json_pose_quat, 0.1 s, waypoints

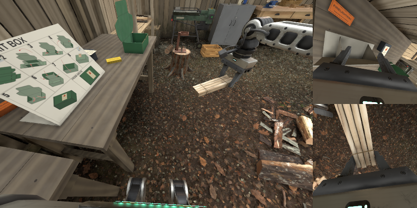R 554 -315 906, 0 -1 -100, 91 40 0, 56. L 446 627 1123, 45 8 -89, 88 9 46, 79. Base. Head 3 48. Camera 118 4 1209, 66 3 -75, 4 -100 0
{"right": {"position": [0.554, -0.315, 0.906], "rotation": [0.002, 0.546, 0.838, -0.002], "gripper": 0.056}, "left": {"position": [0.446, 0.627, 1.123], "rotation": [0.147, 0.650, 0.722, 0.187], "gripper": 0.079}, "base": [0.000, 0.000, 0.000], "head": [0.044, 0.845]}

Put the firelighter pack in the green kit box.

{"right": {"rotation": [-0.003, 0.546, 0.838, 0.001], "gripper": 0.046}, "left": {"position": [0.442, 0.666, 1.064], "rotation": [0.153, 0.488, 0.846, 0.148], "gripper": 0.082}, "head": [0.043, 0.841]}
